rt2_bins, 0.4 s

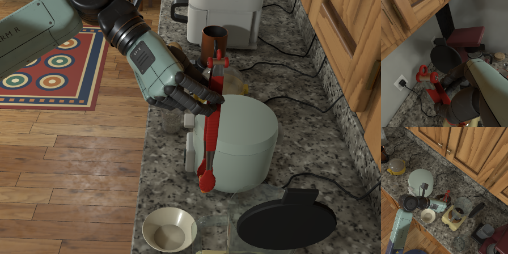R 104 -505 484, 9 -80 -59, -99 -11 0, 16, tips 15 31 125, 24 61 126, 6 62 126, -11 42 56, -22 42 51. Camera -448 -451 877, 77 -4 -64, 0 -100 6

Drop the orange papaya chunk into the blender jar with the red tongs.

0 99 106 185 123 127 128 252 128 128 128 128 128 128 128 128 128 128 128 128 128 128 128
